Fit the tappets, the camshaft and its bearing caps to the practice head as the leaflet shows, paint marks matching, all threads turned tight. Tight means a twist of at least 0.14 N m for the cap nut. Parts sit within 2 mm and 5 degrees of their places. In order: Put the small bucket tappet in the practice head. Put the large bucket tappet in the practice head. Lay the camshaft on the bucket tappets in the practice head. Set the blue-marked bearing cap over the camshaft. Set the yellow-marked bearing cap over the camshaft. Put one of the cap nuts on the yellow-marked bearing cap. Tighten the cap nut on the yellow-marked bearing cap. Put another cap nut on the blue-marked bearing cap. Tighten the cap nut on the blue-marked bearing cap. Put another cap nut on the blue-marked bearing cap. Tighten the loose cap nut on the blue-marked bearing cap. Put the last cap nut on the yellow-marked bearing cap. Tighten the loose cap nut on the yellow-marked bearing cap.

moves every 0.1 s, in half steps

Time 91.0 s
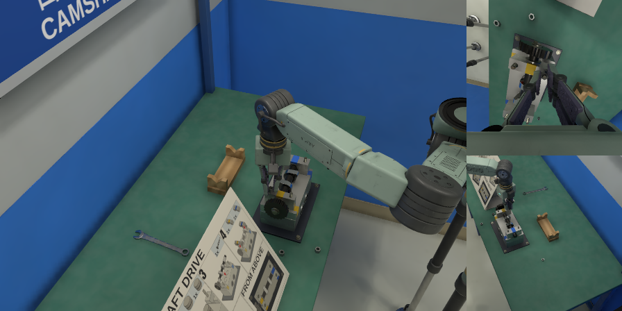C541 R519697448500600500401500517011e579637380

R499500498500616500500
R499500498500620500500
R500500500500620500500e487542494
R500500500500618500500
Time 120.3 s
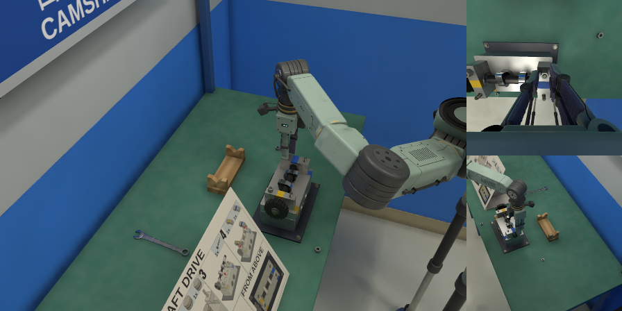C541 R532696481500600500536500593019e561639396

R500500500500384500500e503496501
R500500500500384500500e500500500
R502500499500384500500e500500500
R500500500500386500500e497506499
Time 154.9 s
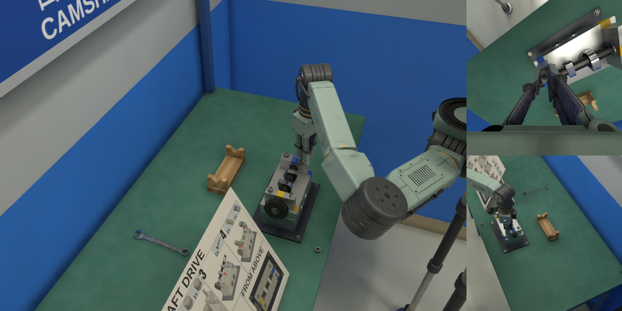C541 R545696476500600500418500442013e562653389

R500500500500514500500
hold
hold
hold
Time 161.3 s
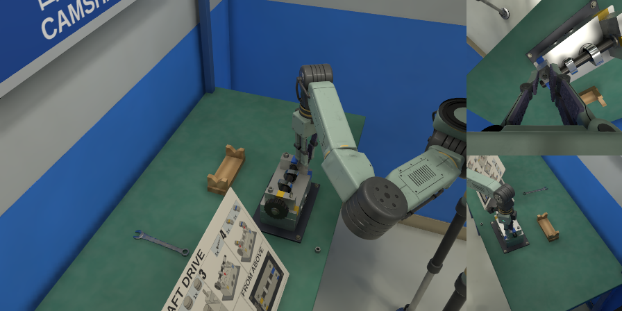C541 R545696476500600500415500447019e562653389

hold
hold
R499500498500454500500
R499500498500408500500e517458493
R499500498500388500500
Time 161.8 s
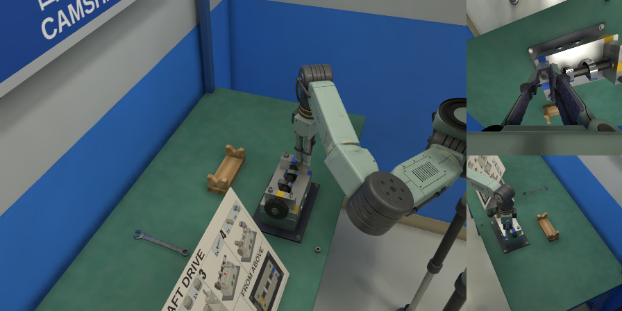C541 R545696476500600500445500417019e564649389

R500500500500386500500
R500500500502386499500
R500500500503384501500
R500498500501384502500e510478501
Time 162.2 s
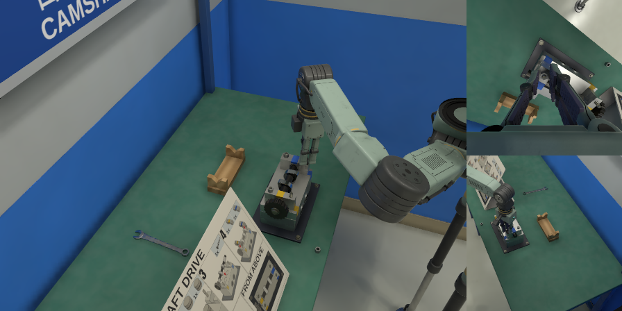C541 R545696476499600500525500403019e568639388

R499498498500388500500e503494501
R497500499502384499500e498504501
R499502498502384499500e503498498
R500500500500386500500e500500500
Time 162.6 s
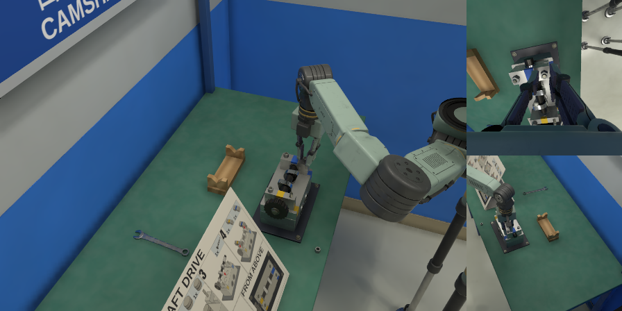C541 R545696476500600500589500454019e568639388

R500500500500384500500e497506499
R501500502500384500500e498500501
R500500500500384500500e500498500
R500500500500384500500e503494501
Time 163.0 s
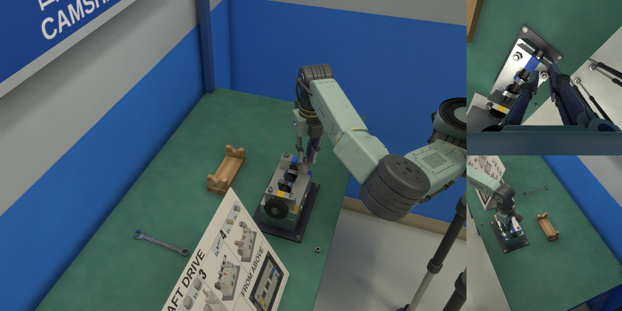C541 R545696476500600500593500536019e568638388

R500500500502384499500e499506498
R500500500500386500500e502496499
R500500500500386500500e498502501
R502500499500384500500e502498499
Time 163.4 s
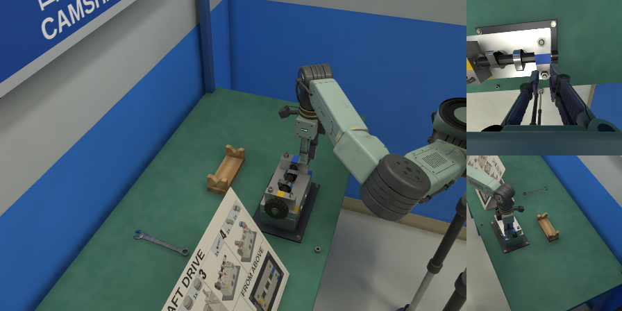C541 R545696476500600500536500593019e568638388

R500500500500384500500e497506499
R500500500500384500500e503494501
R500500500500386500500e500500500
R500500500500386500500e499504498
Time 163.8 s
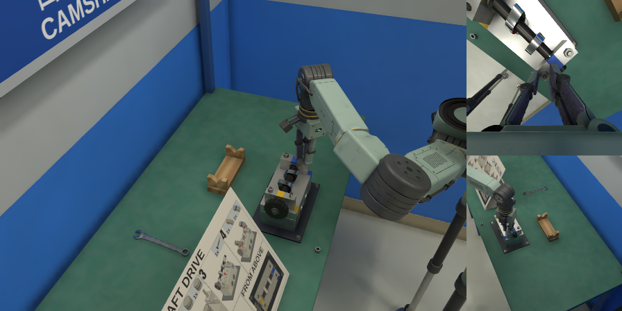C541 R545696476500600500454500589019e568638388

R500500500502388499500e499504498
R500500500500404500500
R500500500500424500481e511476502
R501500502500456500500
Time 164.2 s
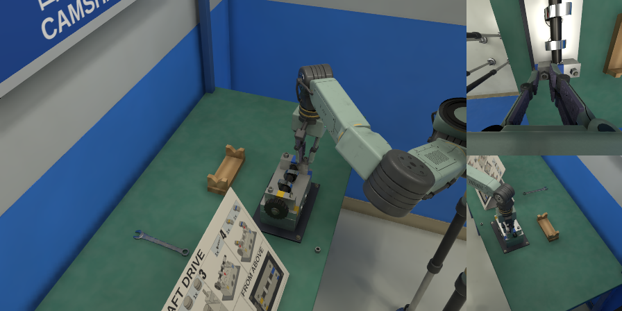C541 R545697476500600500410500543017e569636389

R500500500500482500500
R500500500500498500500
hold
hold
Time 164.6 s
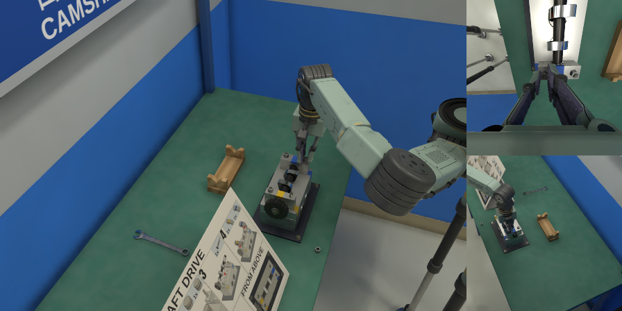C541 R545697476500600500409500541012e570635389

R500500500500548500500
R499500498500596500500
R499500498500618500500
R499500498500618500500e477556498
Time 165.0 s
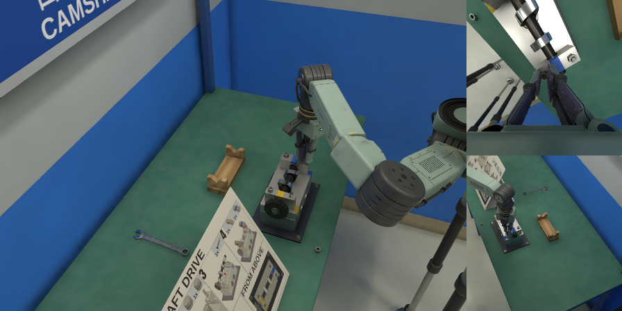C541 R545697476500600500453500588011e567642388

R499500498500616500500
R499500498500618500500
R499500498500616500500e496512501
R499500498500618500500
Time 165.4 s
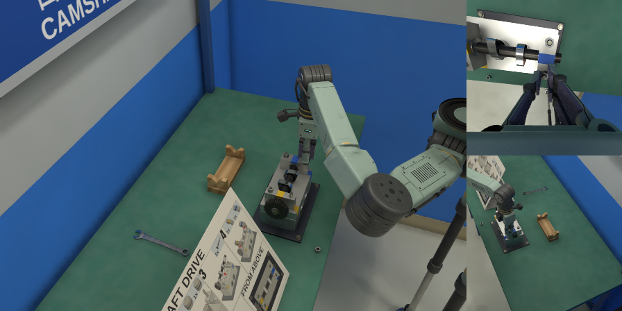C541 R545697476500600500535500594011e563650388

R499500498500618500500e502496499
R499500498500618500500e500500500
R500500500501616502500e504490499
R500500500500616500500
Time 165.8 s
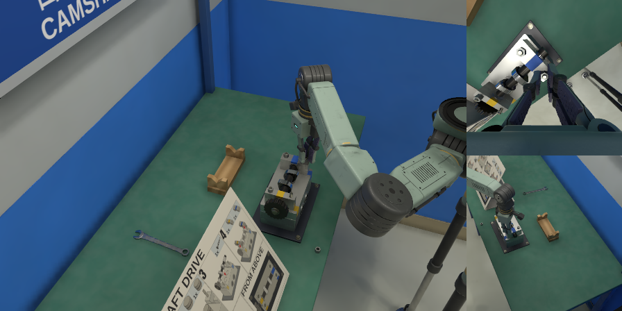C541 R545697476500600501594500534011e563650388

R500500500500616500500e503492501
R500500500498618501500
R500500500498616501500e500496500
R500500500500620500500e500500500
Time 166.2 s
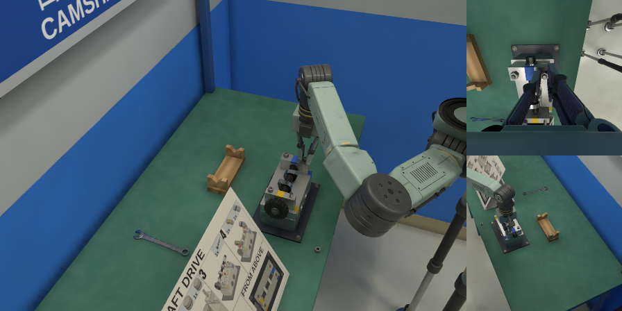C541 R545697476500600500587500451011e563651389

R500500500500618500500e503492498
R500500500500616500500e500502500
R500500500500616500500e498504501
R500500500500616500500e500502500
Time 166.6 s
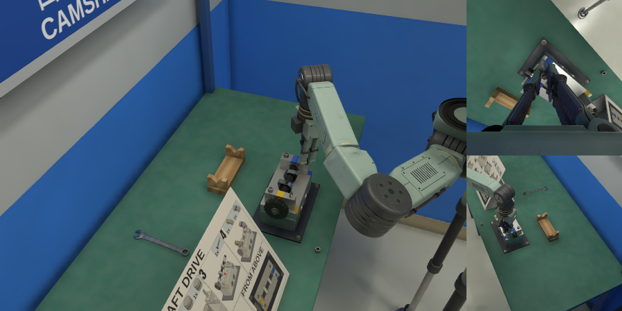C541 R545697476500600500520500402011e563651389

R500500500500600500500
R500500500498584501500e498500501
R500500500498566501500e505484497
R500500500500554500500
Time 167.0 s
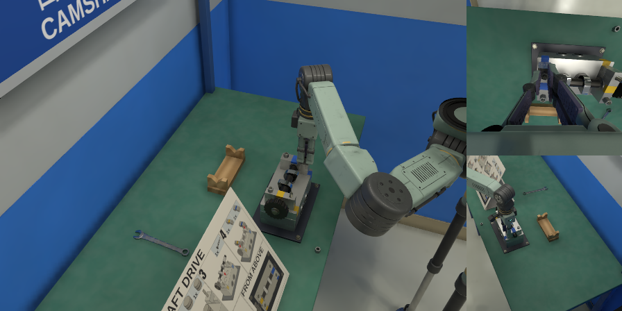C541 R545697476500600500464500407012e563650389

R499500498500544500500
R499500498500536500500
R499500498498520501500
hold
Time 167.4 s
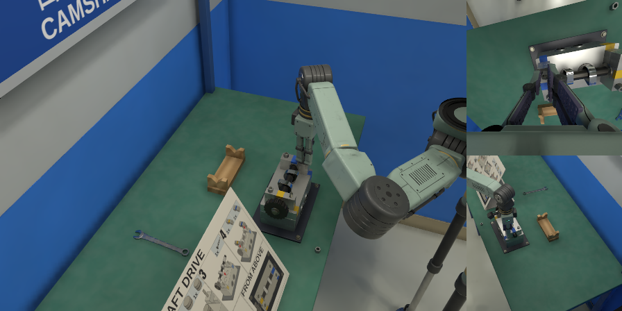C541 R545697476500600500445500416012e562652389

hold
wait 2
R499500498500500500510
R499500498500500500508
hold
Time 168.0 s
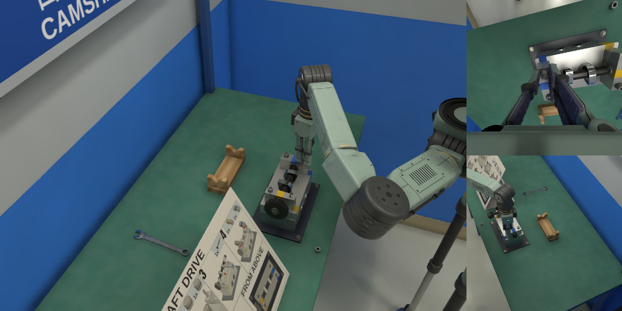C541 R545697476500600500445500417020e563652389

hold
hold
hold
hold
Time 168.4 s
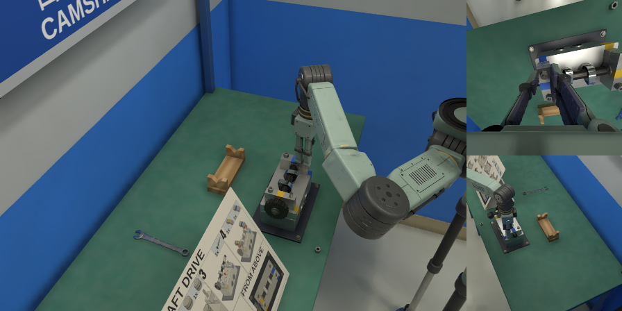C541 R545697476500600500445500417020e562652389

hold
hold
R501474497500484500500
R502452489500468500508
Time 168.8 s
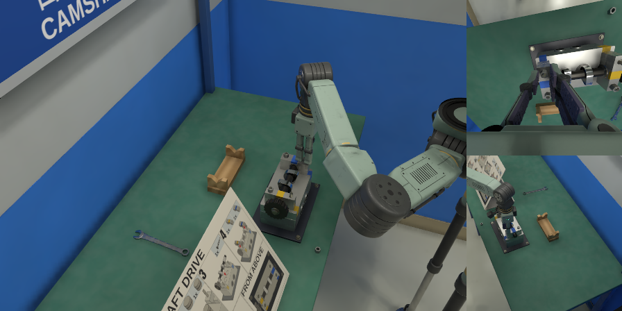C541 R545695476500600500449500414020e563651389

R502460467500448500500e537460476
R503486443500432500500
R504504426500426500500
R506514419500426500500
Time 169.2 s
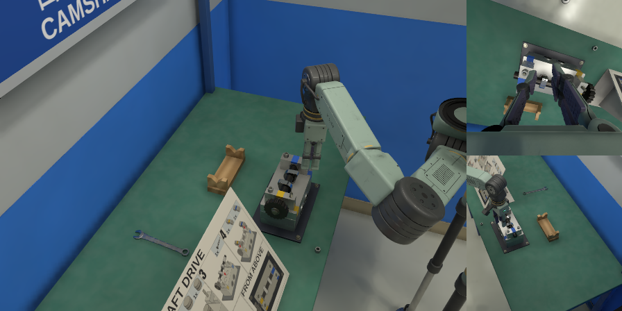C541 R546691463499600500498500400028e573645381

R507518416500424500500
R507516416500424500500
R507516416500424500500
R507516416500424500500e587492464
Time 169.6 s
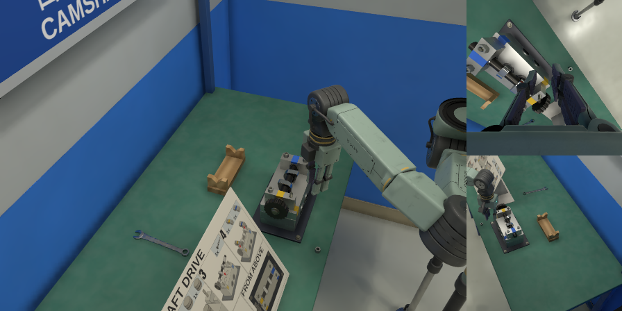C541 R547694445499600501551501414028e591645369

R505520420499424498500e583490469
R504524423499424498500e581492473
R505530435500426500500
R503536443500426500500
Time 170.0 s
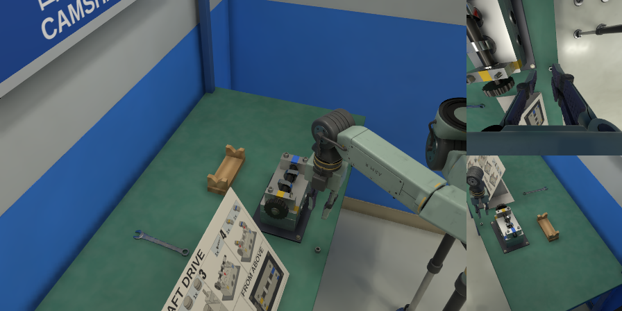C541 R548700430500600501589501455028e608644364

R502546453500424500500
R502554463500424500500
R502562474500426500500
R502564482500430500500
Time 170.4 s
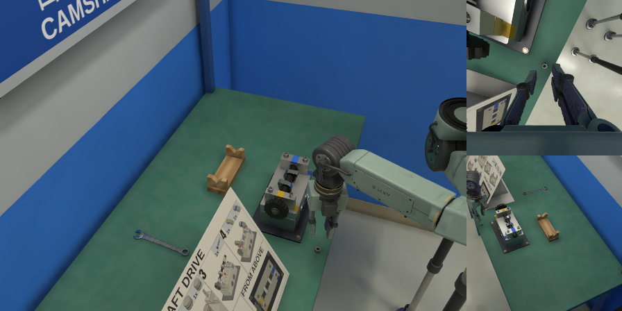C541 R549712423500600501600500508028e615645362

R502556492500448500500
R501544497500468500500
R500524500
hold
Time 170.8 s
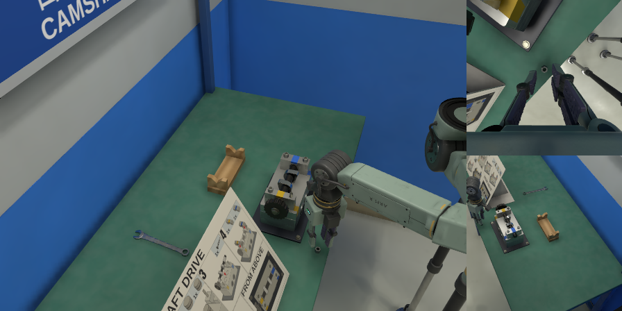C541 R549720422500600501596500528028e615647362

R500500500498500501500
hold
hold
hold
hold
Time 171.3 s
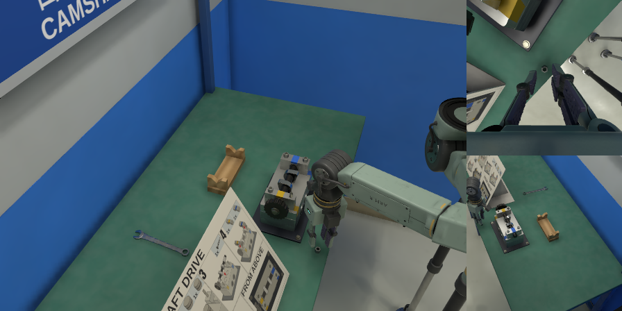C541 R549720422499600500596501528028e615646362

R500518500502498499500
R500536500
R500544500500498500500
R498536501
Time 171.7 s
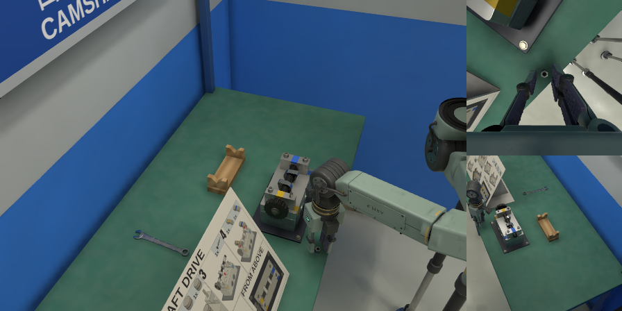C541 R549727422500600500596500529028e614649361

R500522500
hold
hold
R500498500500500500472
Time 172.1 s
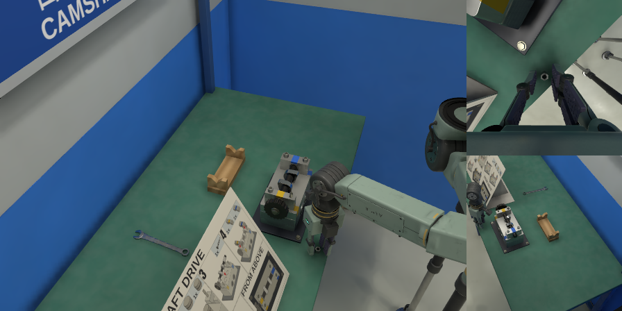C541 R549728422500600500596500529028e613650361

hold
hold
hold
hold
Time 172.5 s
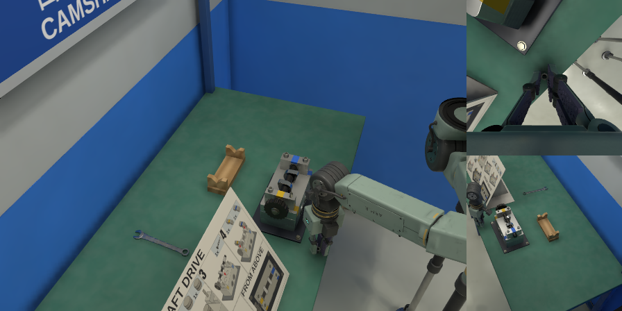C541 R549728422500600500596500529012e613650361

hold
hold
hold
R500480500500482500500
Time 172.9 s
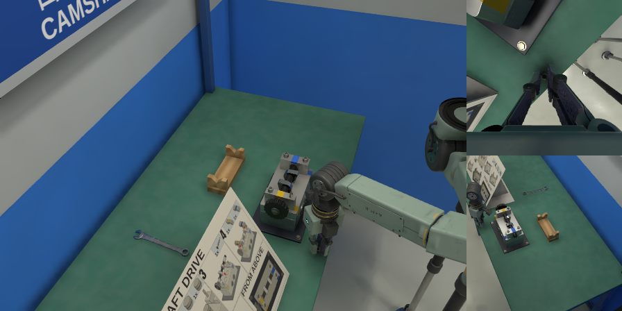C541 R549728422500600500595500530011e613650361

R498460501500462500500
R498452501500446500500
R498452504499432498500
R494454506499426498500
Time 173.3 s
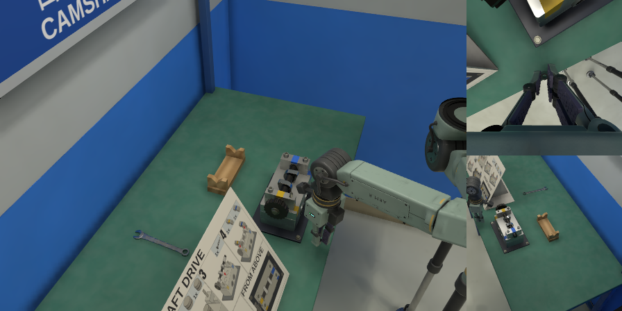C541 R548718423500600500574500567011e615644363

R494456509500428500500e497480507
R492454510500426500500e495492503
R491456511502426499500e492488506
R486456514502426499500e483496504
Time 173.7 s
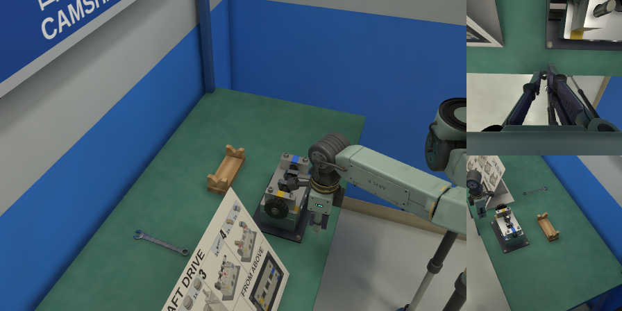C541 R546708425500600500529499596011e613639364

R485456517500426500500e478494507
R483458521500426500500e471500507
R480458525500426500500e469490511
R475456528500424500500e460496512
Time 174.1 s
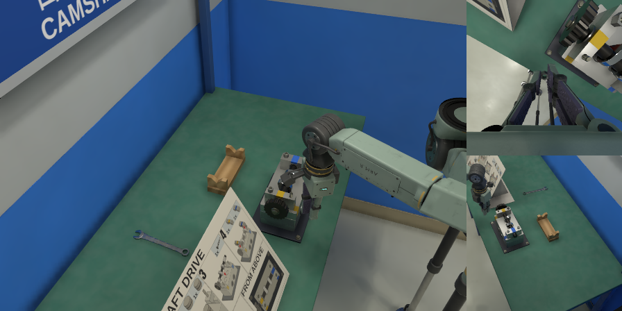C541 R542699430500600500474500597011e608638366

R475458531500426500500e459486518
R473460532500426500500e454492518
R470458534500424500500e452488522
R471460536500426500500e452492522
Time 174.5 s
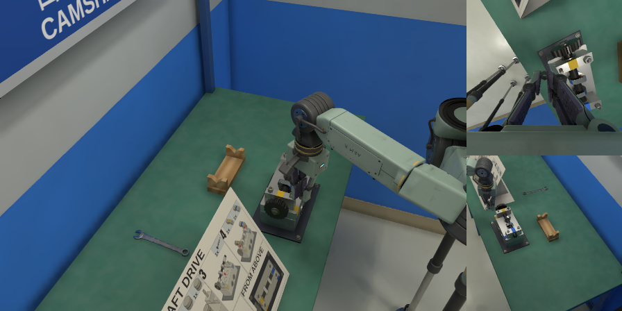C541 R536690437500600500428500569011e599636369

R473462535500426500500e457484526
R477476530500426500500e462496518
R482492519500428500500e474496515
R489510512500438500500e486502507
